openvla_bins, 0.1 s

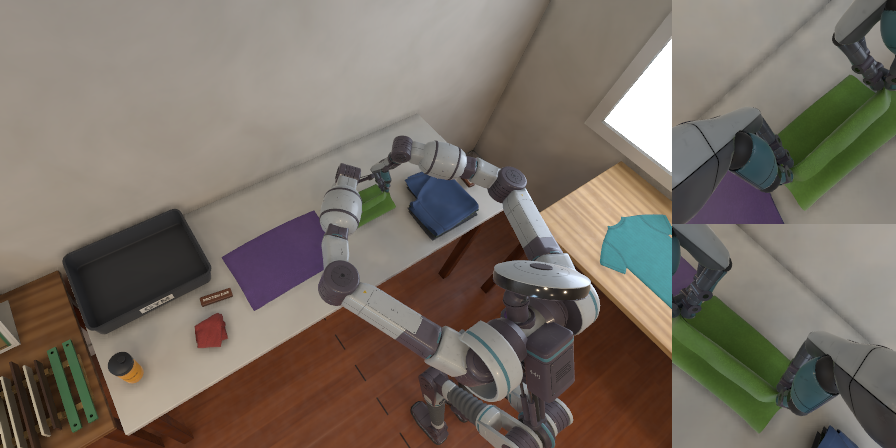R 213 -161 1876, 19 76 62, -64 -38 66, 0, tips 19 44 154, 26 62 155, 5 62 153. L 33 -65 1795, 9 81 58, 43 50 -75, 0, tips 20 -43 154, 30 -61 154, 6 -59 153. Base. Camera 1546, 8 -54 -84

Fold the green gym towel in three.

125 127 134 125 129 127 0 128 128 128 128 128 128 128 128 128 126 128 133 124 130 126 0 128 128 128 128 128 128 128 128 128 128 128 128
